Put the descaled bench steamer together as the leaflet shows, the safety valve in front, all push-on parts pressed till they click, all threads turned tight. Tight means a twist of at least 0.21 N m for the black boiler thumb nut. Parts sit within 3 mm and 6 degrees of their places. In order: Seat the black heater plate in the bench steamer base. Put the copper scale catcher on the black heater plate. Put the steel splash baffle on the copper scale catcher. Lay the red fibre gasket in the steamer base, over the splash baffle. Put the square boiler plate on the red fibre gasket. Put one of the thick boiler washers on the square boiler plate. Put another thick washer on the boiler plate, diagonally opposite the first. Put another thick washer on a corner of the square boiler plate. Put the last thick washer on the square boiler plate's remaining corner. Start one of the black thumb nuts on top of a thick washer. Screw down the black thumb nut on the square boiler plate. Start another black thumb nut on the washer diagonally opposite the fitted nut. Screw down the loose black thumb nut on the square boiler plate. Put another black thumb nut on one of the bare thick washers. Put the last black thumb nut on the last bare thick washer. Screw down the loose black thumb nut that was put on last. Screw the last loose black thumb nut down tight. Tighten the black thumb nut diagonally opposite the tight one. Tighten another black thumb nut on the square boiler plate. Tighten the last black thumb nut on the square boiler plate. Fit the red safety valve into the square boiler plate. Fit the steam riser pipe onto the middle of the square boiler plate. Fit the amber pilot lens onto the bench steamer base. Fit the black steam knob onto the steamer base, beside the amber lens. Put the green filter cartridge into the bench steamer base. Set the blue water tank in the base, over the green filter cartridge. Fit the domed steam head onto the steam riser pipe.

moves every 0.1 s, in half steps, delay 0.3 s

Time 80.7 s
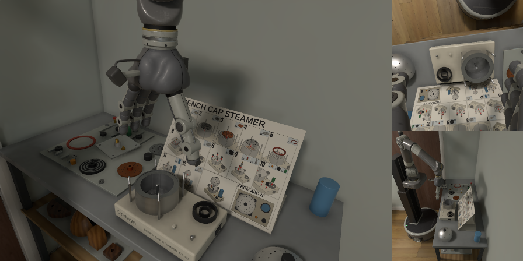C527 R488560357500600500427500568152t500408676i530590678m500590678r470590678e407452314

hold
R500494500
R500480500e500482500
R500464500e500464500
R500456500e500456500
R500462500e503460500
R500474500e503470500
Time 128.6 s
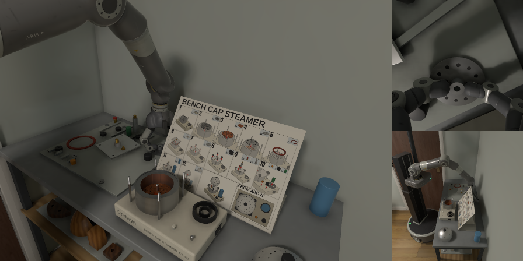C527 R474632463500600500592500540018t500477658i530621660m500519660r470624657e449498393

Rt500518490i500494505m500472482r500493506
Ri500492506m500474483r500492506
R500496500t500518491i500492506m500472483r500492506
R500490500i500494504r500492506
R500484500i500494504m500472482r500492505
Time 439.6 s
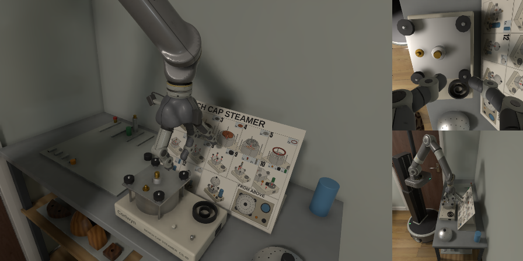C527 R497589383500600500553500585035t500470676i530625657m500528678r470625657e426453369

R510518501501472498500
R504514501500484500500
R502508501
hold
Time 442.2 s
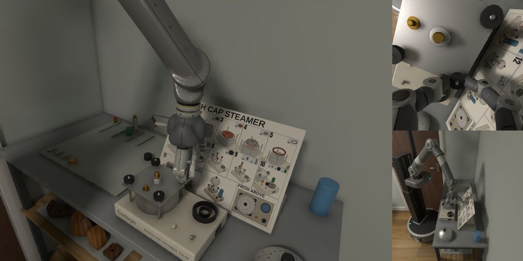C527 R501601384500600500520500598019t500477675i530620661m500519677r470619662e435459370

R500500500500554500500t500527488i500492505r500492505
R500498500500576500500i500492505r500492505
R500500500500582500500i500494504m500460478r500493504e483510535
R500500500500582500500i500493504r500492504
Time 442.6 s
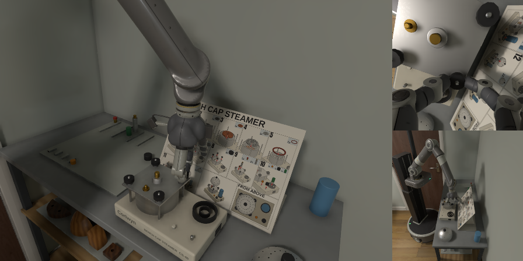C527 R501601383500600500538500593019t500477675i530610669m500519677r470610669e435460372

R500500500500582500500i500495502
R500500500500564500500i500498501r500494503
R500500500500530500500i500497501r500494502
Ri500496502
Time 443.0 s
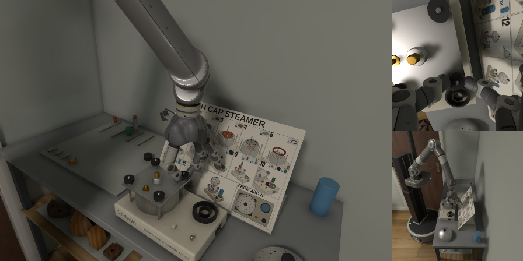C527 R501601383500600501585500553019t500477675i530601674m500519677r470600674e431462379

hold
Ri500496501
R500500500500526500500
R500500500500572500500
R500500500499576502500e483520538
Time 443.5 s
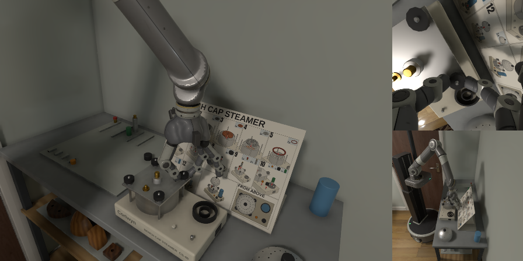C527 R501601383500600501591500542019t500477675i530597675m500519677r470594676e431463380

R502500501499540502500
hold
hold
R500500500500548500500
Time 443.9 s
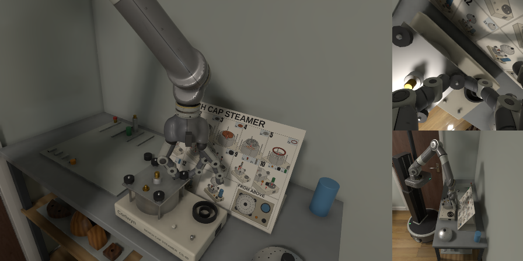C527 R501601383500600500600500502019t500477675i530594676m500519677r470594676e428466386

R500500500500586500500
R500500500500562500500
R502500501500524500500
hold
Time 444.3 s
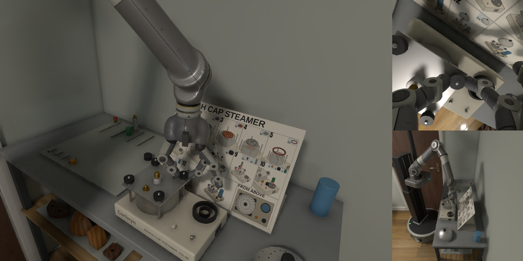C527 R501601383500600500597500477019t500477675i530594676m500519677r470594676e426468389

hold
R500500500500546500500
R500500500500586500500e479530540
R502500501500564500500
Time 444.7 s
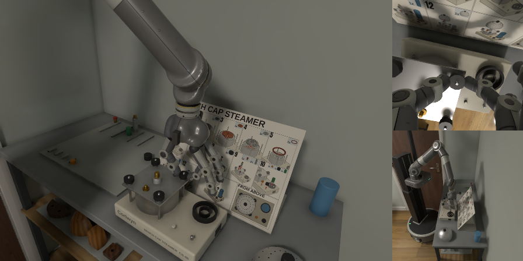C527 R501601383500600500591500459019t500477675i530595676m500519677r470594676e426469390

R502500501500524500500
hold
hold
R500500500500548500500
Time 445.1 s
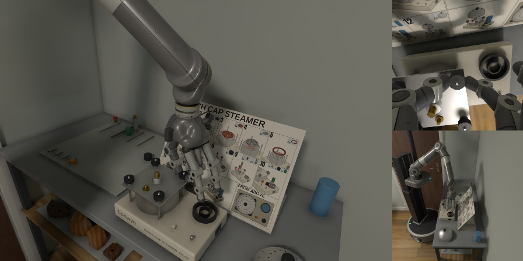C527 R501601383500600500568500426019t500477675i530595676m500519677r470594676e423473396

R500500500502588501500
R502500501500564500500
R503500500500524500500
hold
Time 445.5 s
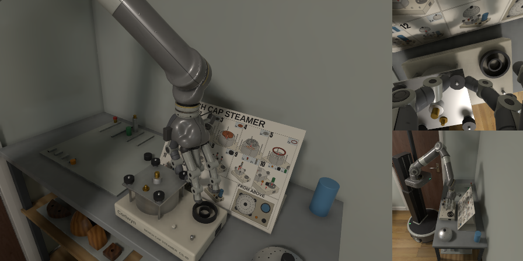C527 R501601383500600500549500413020t500477675i530595676m500519677r470594676e421476399

hold
R500500500500538500500e491520519
R500500500500570500500
R500500500500552500500
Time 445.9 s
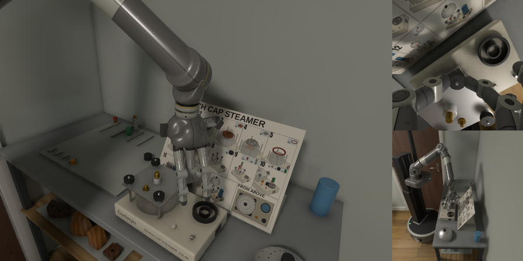C527 R501601383500600500532500405020t500477675i530595676m500520677r470594676e420477401

R501500498502520501500
hold
R503500500
R503500500500504500500t500521492m500468485
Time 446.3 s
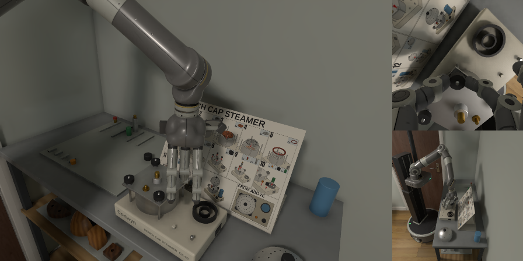C527 R500601383501600500501500400020t500476675i530595676m500520677r470594676e418481405

Rt500507498m500488496
Rt500499500m500501500
Rt500498500m500501500
Rt500497500m500502500
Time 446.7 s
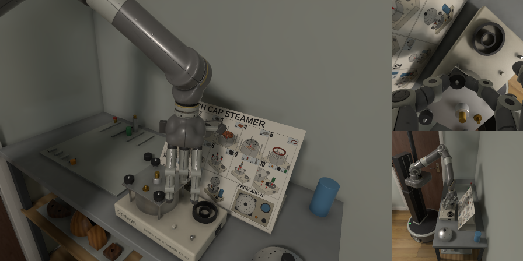C527 R500601383500600500499500400021t500476675i530595676m500520678r470594676e418481405

Rt500496500m500503500
Rt500495500i500514493m500505500r500513493
Rt500497500i500520489r500522488
Rt500499500
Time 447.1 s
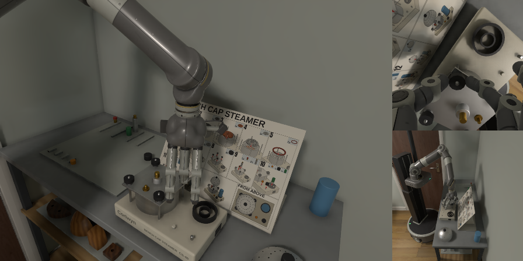C527 R501601383500600500498500400027t500473676i530595676m500523678r470594676e419482405

Ri500514490r500513492
R500498500i500511492r500510492
R500484500i500509493r500508493
R498468499500498500500i500505496
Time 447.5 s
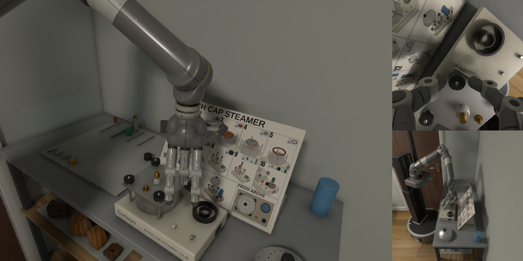C527 R501601383500600500498500400035t500470676i530613666m500528678r470615665e419482405

R495462493500490500500
R494464489500480500500
R490472484500466500500i500501499r500501500
R484480476499452502500
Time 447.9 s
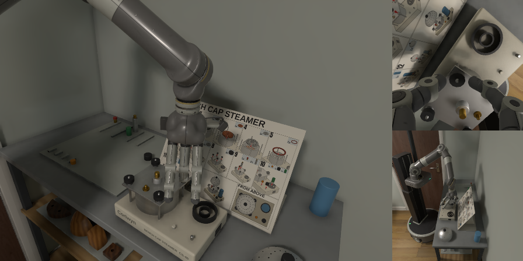C527 R500597383500600500500500400035t500470676i530624658m500528678r470623658e417478403

R478486468499440502500
R476490463500430500500e500452455
R474496459500422500500e504454450
R473500458500420500500
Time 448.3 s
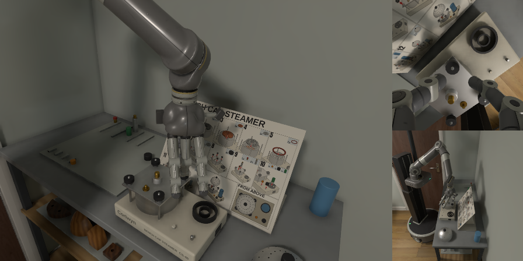C527 R498592379500600500524500403035t500470676i530624657m500528678r470625657e416471398

R473502461500424500500
R475504462499428502500
R478506468499436502500
R483508474500448500500
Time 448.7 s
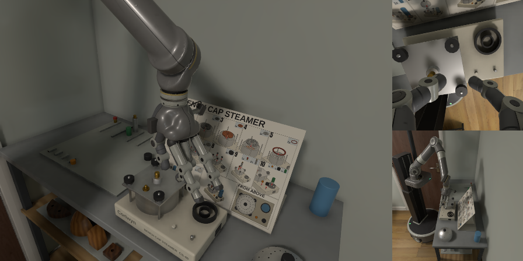C527 R492591370500600501578500438035t500470676i530625657m500528678r470625657e417458383

R487510481500462500500
R490512484500472500500
R495508493500484500500
hold
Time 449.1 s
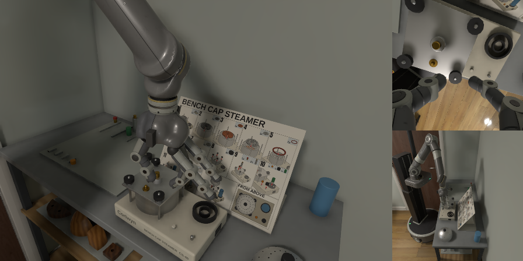C527 R487592363500600501598500478035t500470676i530625657m500528678r470625657e419453374

hold
R498512499499504502500
R500524497
R501530498
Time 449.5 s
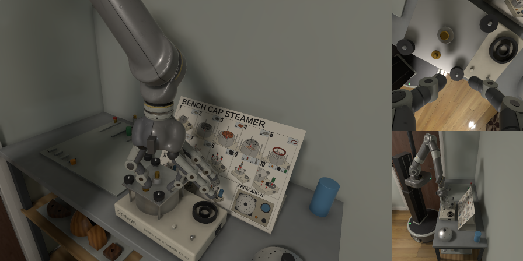C527 R486593362500600501599500488035t500470676i530625657m500528678r470625657e420452373

R502528501498502499500
R500522500
R500512500
hold
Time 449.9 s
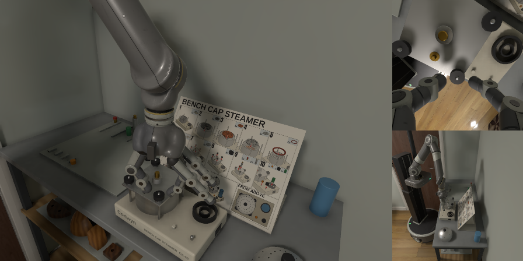C527 R486599362499600500599501487035t500470676i530625657m500528678r470625657e423456376

hold
hold
Rt500504500m500496500
Rt500510500m500495500
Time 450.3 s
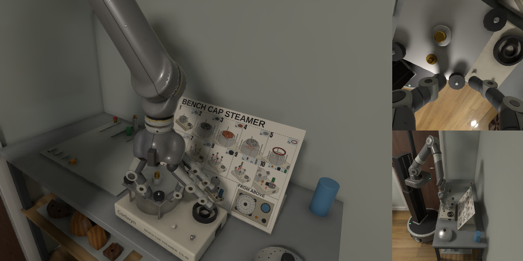C527 R486601362500600499599500486035t500470676i530625657m500528678r470625657e424456376

Rt500505500m500495500
Rt500499500m500495500
Rt500499500m500495500
R500502500t500507498i500499501m500492497
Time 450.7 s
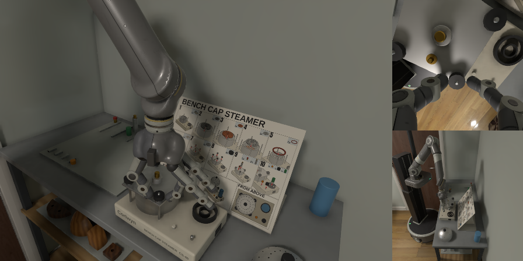C527 R486601362500600499599500486026t500474676i530625657m500524678r470625657e424456376

Rt500520493i500494505m500476490r500497503
Rt500530487i500493506m500461479r500493506
R500500500t500532485i500492506m500457475r500492507
Ri500492506r500492506
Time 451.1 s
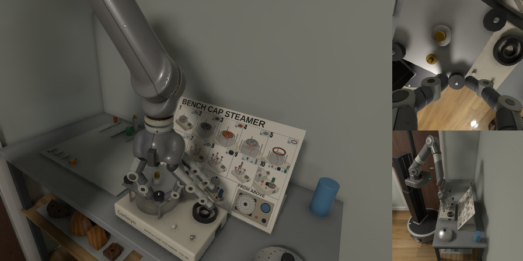C527 R486601362500600499599500486023t500474676i530624657m500521678r470624657e424456376

R500500500500506500500t500529486i500492506m500458477r500492506
R501500498500534500500t500529487i500492505r500492506e493510520
R501498498500566500500i500492505m500459478r500492505
R501500498500580500500i500492505
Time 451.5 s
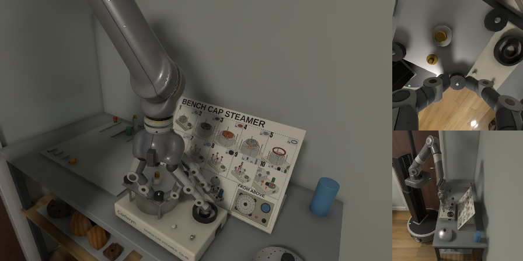C527 R486601362500600499599500484020t500477675i530613666m500520677r470614666e424457376

R501500498500582500500i500492505
R501500498500582500500t500528487i500492504r500495503e486528544
R501500498500576500500i500494503m500460478r500494503
R501500498500546500500i500495502
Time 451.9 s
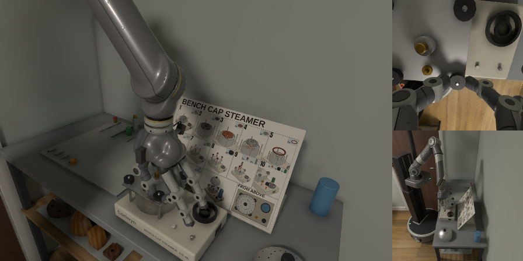C527 R486601362500600500576500435020t500477675i530603672m500520677r470606671e422461384

hold
R501500498501502498500i500497501m500459478r500496502
hold
hold
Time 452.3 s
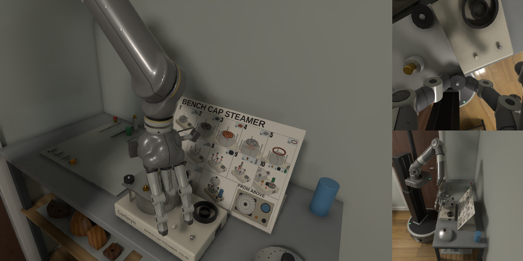C527 R486601362499600500548500412020t500477675i530596675m500520677r470599674e420465390

R501500498500546500500
R501500498500584500500
R501500498500562500500
R501500498500522500500
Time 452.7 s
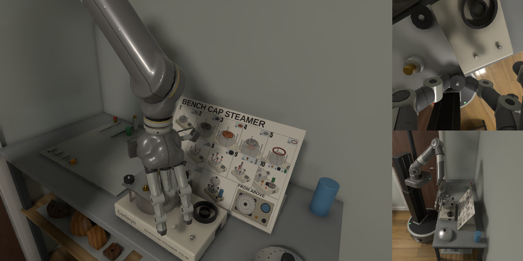C527 R486601362500600500535500406020t500477675i530595676m500520677r470597676e419466391

hold
hold
R501500498500548500500e492528528
R500500497500586500500
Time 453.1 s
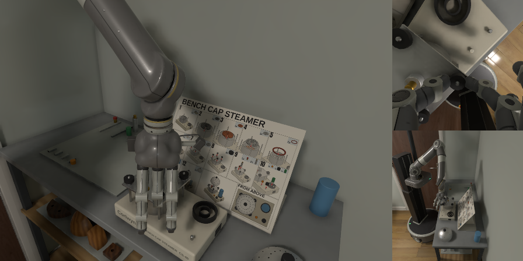C527 R486601362500600500508500400020t500477675i530595676m500520677r470596676e418469395

R500500500500562500500
R501500498500524500500
hold
hold
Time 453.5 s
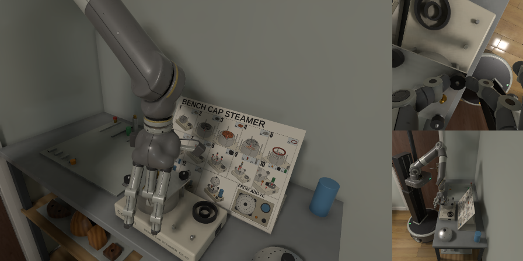C527 R486601362500600500468500405021t500477675i530595676m500521677r470596676e416475401

R500500497500546500500
R500500497500586500500
R500500500500564500500
R500500497500524500500
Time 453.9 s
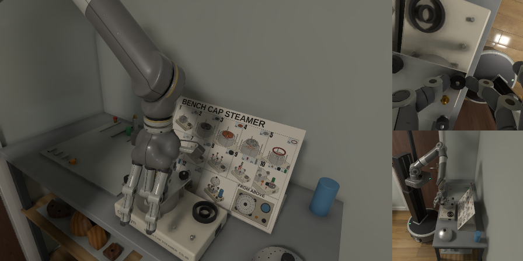C527 R486601362500600500454500411021t500477675i530595676m500521677r470596676e415477403

R502500494
Rt500527488m500460479r500499500
Rt500521492m500469486
Rt500507498m500489497
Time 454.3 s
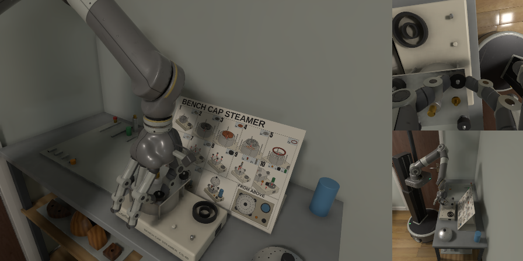C527 R486601362499600500431500428019t500477675i530595676m500520677r470596676e414482407

Rt500499500m500501500r500501500
Rt500498500m500502500
Rt500497500m500503500
Rt500497500m500503500
Rt500495500i500514493m500505500r500514492
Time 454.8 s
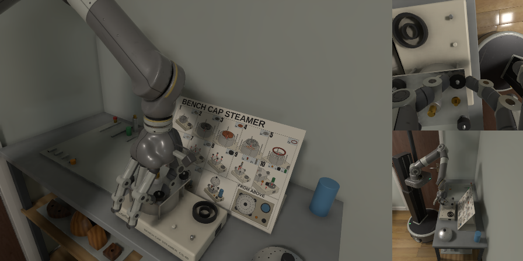C527 R486601362500600500431500428023t500475676i530595676m500522678r470596676e414482406

R500500500t500497500i500517491r500517490
Ri500517490r500516490
Ri500516489r500515489
R500498500i500513490r500512491
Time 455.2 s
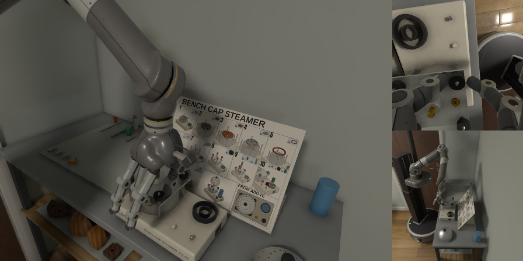C527 R486601361500600500431500428032t500471676i530602673m500526678r470604672e414482406

R500484500i500509493r500508493
R500470500500498500500
R499466502500488500500i500502498r500502498
R498470506500476500500
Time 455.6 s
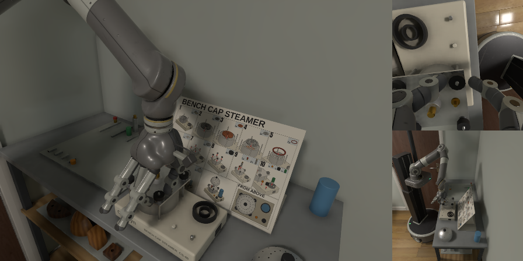C527 R486600362500600500431500428034t500470676i530622659m500528678r470622659e413481406

R498476509502462501500i500501499
R498482511502450501500i500504496
R499486513500436503500i500504496
R498488517500426503500e498464469
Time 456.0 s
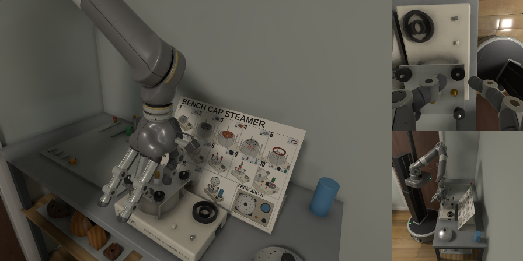C527 R486593363500600500445500417034t500470676i530622660m500528678r470624657e411474402

R497488519502420501500e498462466
R496490517500416500500i500504496
R496490517499416502500
R497492519500416503500
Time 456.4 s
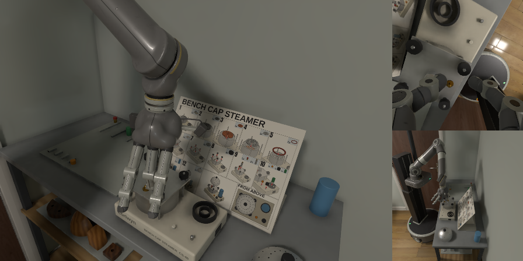C527 R485591366498600500496500400034t500470676i530622660m500528678r470625657e410466395

R496494520500416503500
R497494519499416502500
R497494519499416502500
R496494517499416502500
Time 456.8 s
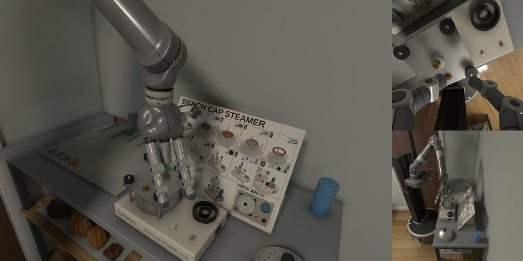C527 R484589370498600498558500419034t500470676i530622660m500528678r470625657e411458386

R496496517499416502500
R496496517500416500500e501484474
R496496520500418500500
R494498519499418502500
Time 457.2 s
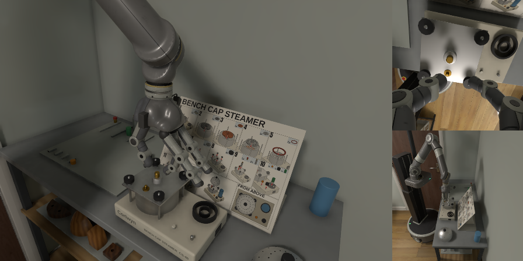C527 R484588374499600496596500471034t500470676i530622660m500528678r470625657e411452379

R496498517499416502500
R496498517500416500500
R496498517498416499500
R496498517498416499500
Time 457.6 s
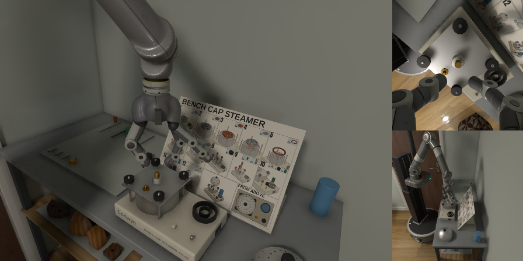C527 R483587378501600495594501535034t500470676i530622660m500528678r470624657e412449373

R496498517500416500500
R497500519500416500500
R496500517501416498500e506494481
R496500517501416498500
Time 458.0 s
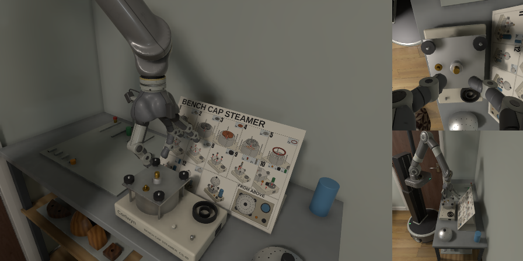C527 R482587382504600497553501585034t500470676i530622660m500528678r470625657e413446366

R496500517501416498500
R497502516501416498500
R498502517501416498500
R497502519501416498500
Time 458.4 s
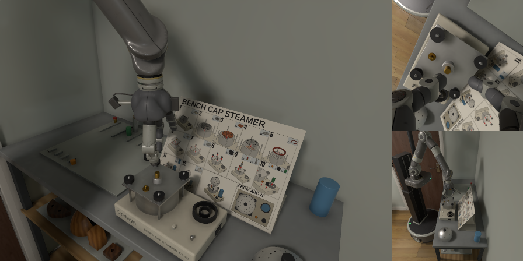C527 R481587386506600500490500600034t500470676i530622660m500528678r470625657e415445362

R497504519501416498500
R497504516501416498500
R496506517503416500500
R497508519503416500500e523506488
